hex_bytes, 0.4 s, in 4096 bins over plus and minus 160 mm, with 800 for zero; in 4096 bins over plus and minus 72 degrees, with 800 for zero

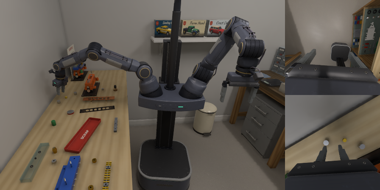R -620 611 1190, -21 97 8, 31 -1 95, 38. L 417 376 671, 0 100 0, -100 0 7, 110. Base. Camera 697, 0 47 88, 100 -1 0

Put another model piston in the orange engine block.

8556ED8588197E87AEA78800800800800800800000800800800
